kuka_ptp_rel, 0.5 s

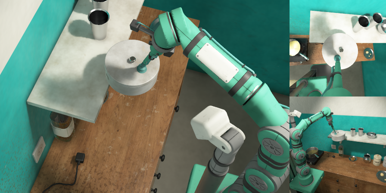R joints -66 0 -4 83 -30 97 117, 274 457 569, 15 30 -94, 97 12 19, 0. Torso joints 595. Camera -495 279 1704, 51 10 -86, 28 -96 5

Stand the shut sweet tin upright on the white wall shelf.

PTP_REL {A1 -7.37, A2 12.55, A3 -0.27, A4 -13.07, A5 -0.39, A6 0.91, A7 -0.76}
